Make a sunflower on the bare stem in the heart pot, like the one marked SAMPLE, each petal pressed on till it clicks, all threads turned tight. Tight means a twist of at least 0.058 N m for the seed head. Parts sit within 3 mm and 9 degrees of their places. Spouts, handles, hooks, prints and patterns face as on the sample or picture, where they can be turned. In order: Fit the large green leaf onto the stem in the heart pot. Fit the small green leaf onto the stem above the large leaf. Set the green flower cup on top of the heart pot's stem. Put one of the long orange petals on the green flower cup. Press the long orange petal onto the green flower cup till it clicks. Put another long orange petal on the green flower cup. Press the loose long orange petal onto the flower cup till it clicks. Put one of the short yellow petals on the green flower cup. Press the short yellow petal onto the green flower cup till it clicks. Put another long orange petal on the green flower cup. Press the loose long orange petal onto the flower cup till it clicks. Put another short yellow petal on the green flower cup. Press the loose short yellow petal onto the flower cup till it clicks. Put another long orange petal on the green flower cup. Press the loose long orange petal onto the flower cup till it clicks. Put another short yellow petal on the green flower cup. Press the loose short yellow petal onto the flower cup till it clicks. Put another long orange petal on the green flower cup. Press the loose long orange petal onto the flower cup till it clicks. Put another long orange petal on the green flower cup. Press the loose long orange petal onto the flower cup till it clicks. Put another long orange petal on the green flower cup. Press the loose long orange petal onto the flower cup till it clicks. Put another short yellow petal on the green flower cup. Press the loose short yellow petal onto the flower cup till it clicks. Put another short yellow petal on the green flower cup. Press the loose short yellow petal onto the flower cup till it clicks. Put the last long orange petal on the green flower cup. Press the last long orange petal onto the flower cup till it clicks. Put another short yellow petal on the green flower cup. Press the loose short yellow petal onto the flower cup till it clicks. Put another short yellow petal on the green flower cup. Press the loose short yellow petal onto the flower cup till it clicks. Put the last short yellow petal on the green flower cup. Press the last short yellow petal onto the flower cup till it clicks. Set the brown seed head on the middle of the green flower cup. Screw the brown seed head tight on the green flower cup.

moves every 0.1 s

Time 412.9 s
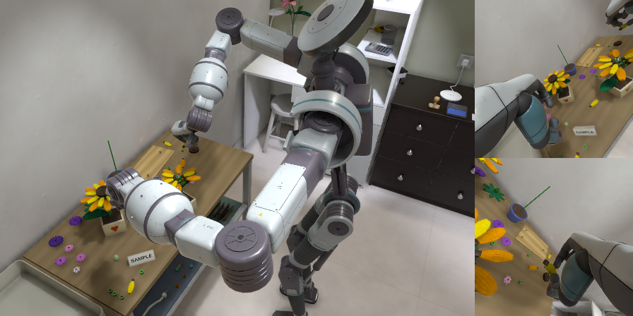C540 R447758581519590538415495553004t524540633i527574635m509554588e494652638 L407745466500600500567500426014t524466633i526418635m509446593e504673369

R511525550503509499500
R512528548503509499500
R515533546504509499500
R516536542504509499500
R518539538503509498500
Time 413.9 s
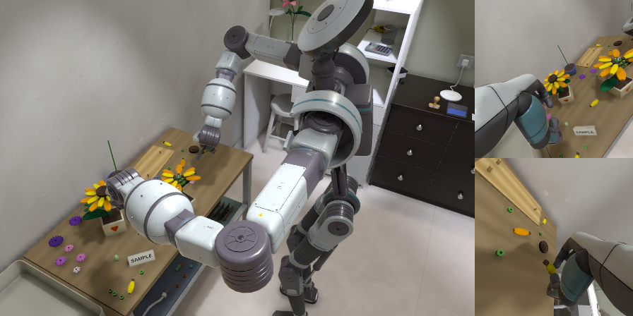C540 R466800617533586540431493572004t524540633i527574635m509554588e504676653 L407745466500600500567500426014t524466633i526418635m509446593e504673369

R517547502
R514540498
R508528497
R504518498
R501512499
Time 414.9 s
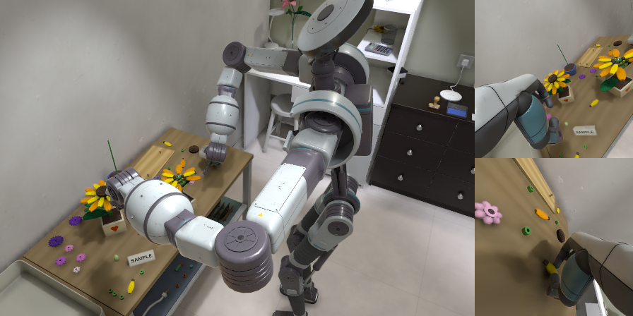C540 R471819616532586540431493572004t524540633i527574635m509554588e502692650 L407745466500600500567500426014t524466633i526418635m509446593e504673369

R500501500
hold
hold
R500501500
R500502500t500500501i500499500
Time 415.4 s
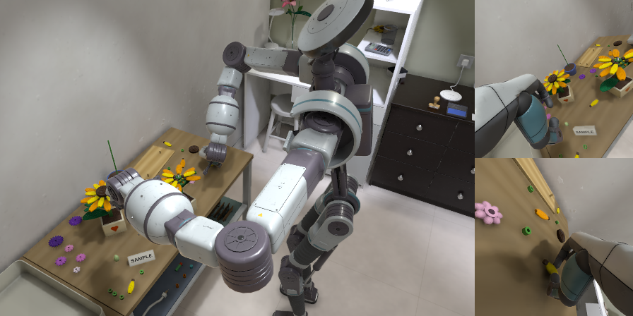C540 R471819616532586540431493572003t524540633i527574635m509554588e502692650 L407746466500600500567500426014t524466633i526418635m509446593e504673369

Rt500499500i500501500
hold
Rt501498500i500502500
R500500500t501498500
R500495500t500493501i499505499
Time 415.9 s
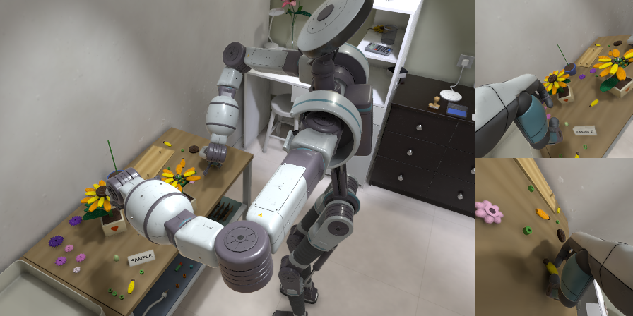C540 R471820616532586540431493572007t524538633i527576635m509554588e502693649 L407746466500600500567500426014t524466633i526418635m509446593e504673369

R500490500499500500500t500492501i499509500m500500502
R500487500496498503500t500495500i499507500m500500504e513495517
R500488500492495506500t500500499e526498530
R501491500488494508500e531496534
R500492500486493510500t500501500i500499500m500500501
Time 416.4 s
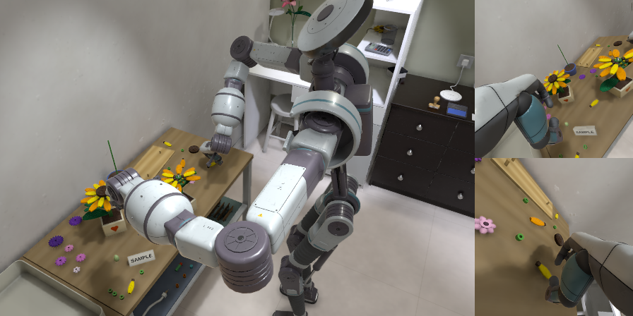C540 R470814616522593530427495568015t524533633i526584635m509554592e511690660 L407745466500600500567500426014t524466633i526418635m509446593e504673369

R501494500485492510500m500500501
R501494499485492510500e542498535
R500494499485492511500e551506537
R501496501485492510500e549506532
R501496501488494508500e539504524
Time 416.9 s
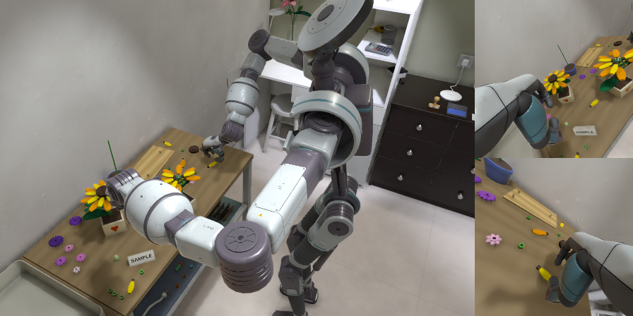C540 R469811615502600507418498557015t524533633i526583635m509554593e532689676 L407745466500600500567500426014t524466633i526418635m509446593e504673369

R500498500491496506500e530505516
R500499500
hold
R500501499
hold
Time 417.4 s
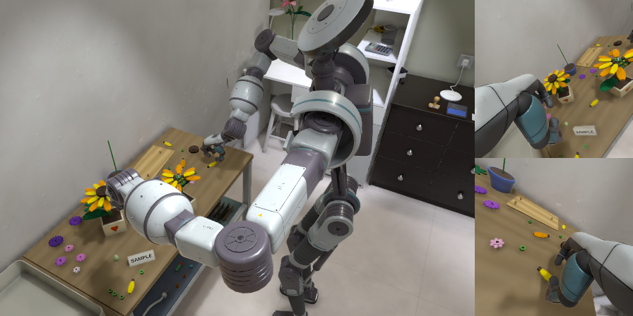C540 R469811614498600502417498555015t524533633i526583635m509554593e539690680 L407746466500600500567500426014t524466633i526418635m509446593e504673369

hold
hold
hold
hold
R500497500500502501500
R500494500500504501500
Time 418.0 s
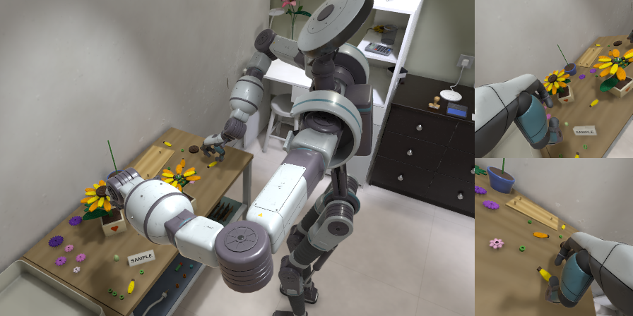C540 R469810614498600502417497556015t524533633i526583635m509554593e540691680 L407745466500600500567500426014t524466633i526418635m509446593e504673369

R501490501500507500500
R503489502500509499500
R503498503500511500500
R502508503500511500500
R501512502500508500500
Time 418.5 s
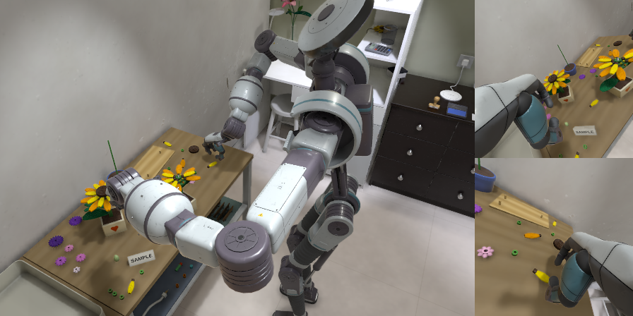C540 R470809615498600501428497569015t524533633i526583635m509554593e539692680 L407746466500600500567500426014t524466633i526418635m509446593e504673369

R500508501500505500500
R500504500
hold
hold
R500500500
